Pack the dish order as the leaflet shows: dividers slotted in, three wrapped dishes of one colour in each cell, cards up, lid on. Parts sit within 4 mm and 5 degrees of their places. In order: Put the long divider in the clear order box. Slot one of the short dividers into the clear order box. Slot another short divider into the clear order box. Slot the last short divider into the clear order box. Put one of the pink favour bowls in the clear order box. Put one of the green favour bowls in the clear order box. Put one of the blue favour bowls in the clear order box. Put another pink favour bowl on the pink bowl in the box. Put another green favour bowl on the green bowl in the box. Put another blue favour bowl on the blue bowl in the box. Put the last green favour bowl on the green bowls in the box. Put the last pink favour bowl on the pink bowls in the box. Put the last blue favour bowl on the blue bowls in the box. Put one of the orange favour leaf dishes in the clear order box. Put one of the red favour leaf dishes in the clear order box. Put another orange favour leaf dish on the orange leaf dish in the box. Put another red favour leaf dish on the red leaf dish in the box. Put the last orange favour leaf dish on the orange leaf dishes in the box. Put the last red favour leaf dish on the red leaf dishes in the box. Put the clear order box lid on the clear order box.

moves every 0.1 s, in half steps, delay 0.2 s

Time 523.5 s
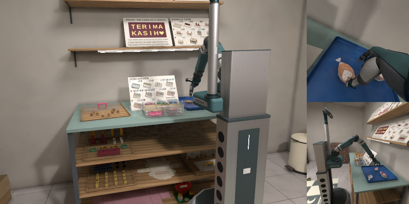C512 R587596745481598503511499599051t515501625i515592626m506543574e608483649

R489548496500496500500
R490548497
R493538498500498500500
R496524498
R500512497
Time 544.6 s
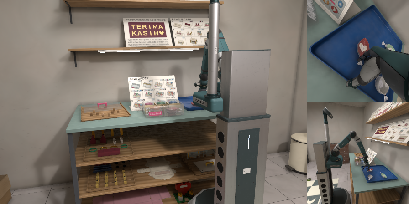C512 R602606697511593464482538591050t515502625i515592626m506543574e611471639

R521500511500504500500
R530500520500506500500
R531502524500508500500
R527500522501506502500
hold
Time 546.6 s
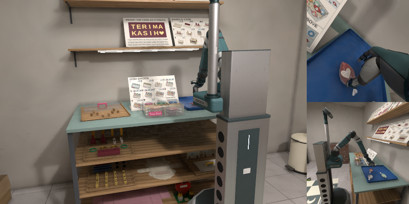C512 R594596721498600501489499599050t515502625i515592626m506543574e610471639

hold
R503508498500498500500
R500522497500494497500
R499538498501492494500
R499548498502494496500
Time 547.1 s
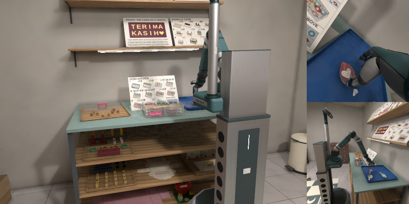C512 R594596721498600501489499599050t515502625i515592626m506543574e610471639

R500548500500496497500
R502538499
R503526498
R503512498
hold
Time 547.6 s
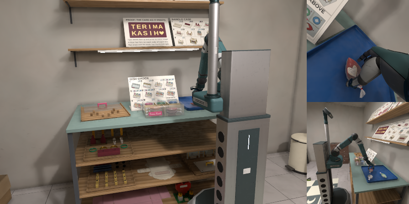C512 R593608721501600501484499599050t515502625i515592626m506543574e608478645

hold
Rt500502500i500499500
Rt500503500i500497500
Rt500503500
Rt500503500i500497500
Rt500503500i500497500
Rt500503500
Rt500503500i500497500
Rt500503500
R503498498t500503500i500497500
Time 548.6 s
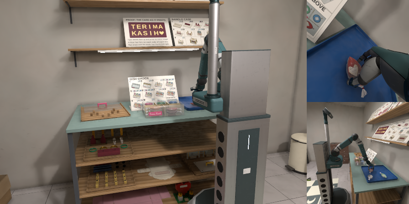C512 R594608721501600501484499599043t515507625i515587626m506543574e608479646

Ri500497500
Rt500499500i500501500
Rt500501500i500499500m500500498
Rm500500497
Rm500500497
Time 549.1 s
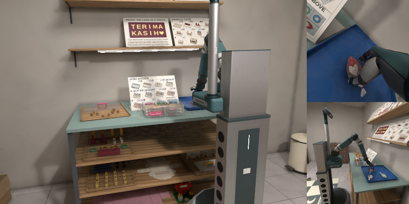C512 R594608721501600501484499599040t515509625i515584626m506543574e608479646

R502486499t500502500i500498500m500500497
R502464499
R501440494
R497424490501498502500
R478430471501494502500
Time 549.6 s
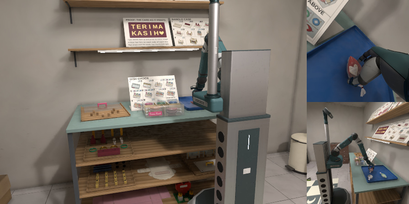C512 R594605721501600501484499599040t515509625i515584626m506543570e608476644

R455448449500490500500
R438470429498486501500
R429486421498482501500
R424494417498480501500
R421496417498480501500
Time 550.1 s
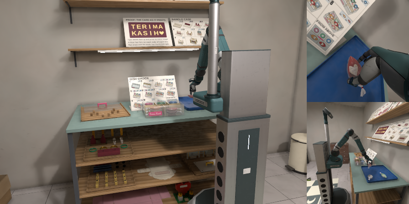C512 R587590713501600502479498598040t515509625i515584626m506543570e607464630

R418496417500480503500
R417496415500478503500
R416496413498476501500
R416494413498476501500
R415494412498476501500
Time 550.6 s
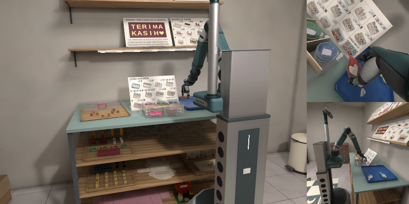C512 R566587690499600502459498591040t515509625i515584626m506543570e601459619

R413496410498476501500
R416496413498476501500
R420496415498476501500
R434496430498482501500
R451496447498488501500
